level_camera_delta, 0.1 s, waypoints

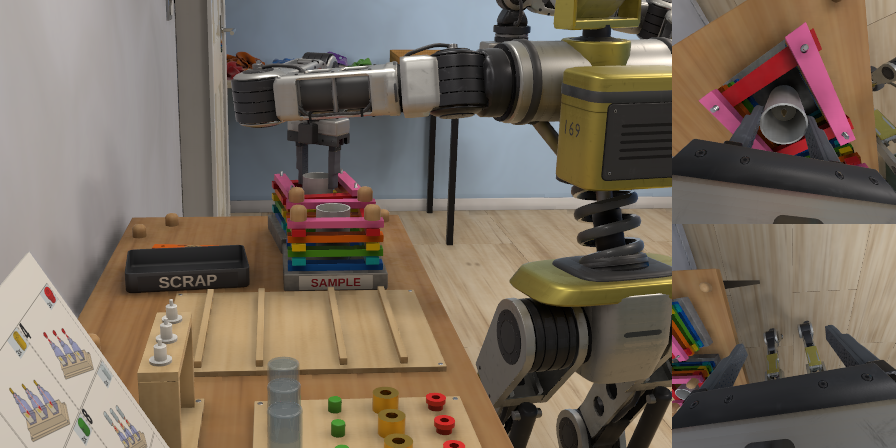R 336 266 1762, 0 100 0, 97 0 25, 110. L -31 401 1684, 0 100 0, 84 1 -54, 57. Base. Camera 509, 0 28 96, 100 -1 0

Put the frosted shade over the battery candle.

R500500500 L500495499499500500497 B500500500
